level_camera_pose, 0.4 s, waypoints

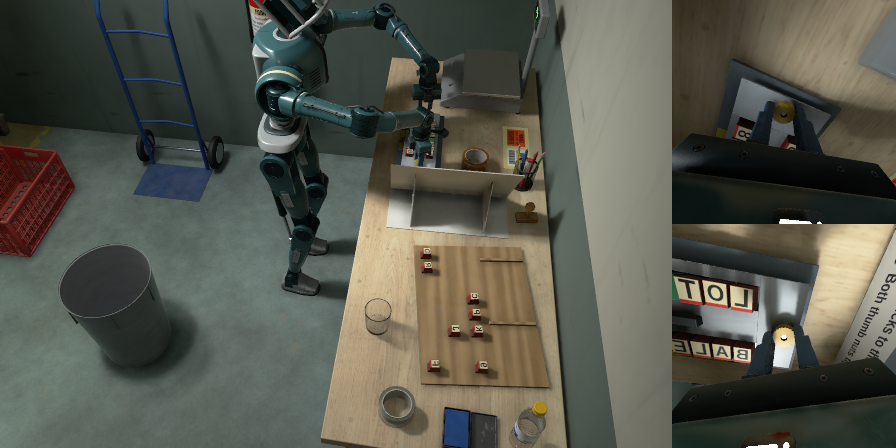R 272 1508 1587, 1 100 0, 22 0 -97, 26. L 321 1509 1878, -1 100 0, 100 1 3, 27. Base. Camera 1560, -2 76 65, 100 3 0
R568877647501600500522500403026 L580877719499600500600501503027 B500500500

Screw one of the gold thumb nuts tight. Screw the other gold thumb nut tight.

R568877647501600500436501423000 L580877719500600499563499422000
